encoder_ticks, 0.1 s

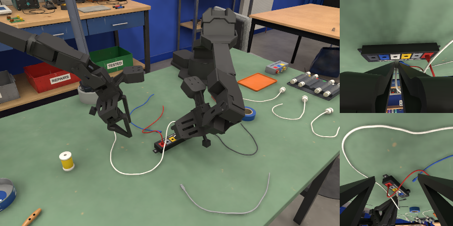R joints 61 23 93 0 37 -7, 317 1 869, 22 41 -89, -92 39 -5, 66. L joints 35 53 52 32 109 -143, 380 124 842, -71 -12 -69, 7 -99 10, 5. Camera 816 -196 1268, -69 46 -56, 54 84 1
2746,2311,3102,2052,2467,1971,66,2441,2650,2642,2416,3284,426,5

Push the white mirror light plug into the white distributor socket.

2746,2311,3102,2052,2467,1971,66,2441,2650,2643,2416,3279,425,0
